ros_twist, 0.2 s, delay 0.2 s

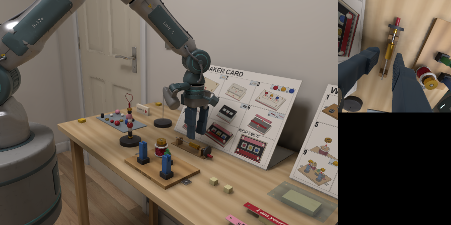R 601 -103 871, 0 0 -100, -95 -31 1, 32. Base. Camera 177 -872 1245, 38 87 -32, 92 -40 2

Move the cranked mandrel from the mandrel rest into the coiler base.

twist: {linear: {x: 0.000, y: 0.000, z: 0.000}, angular: {x: 0.00, y: 0.00, z: 0.00}}
gripper: {position: 0.032}
cmd_vel: {linear: {x: 0.000, y: 0.000}, angular: {z: 0.00}}
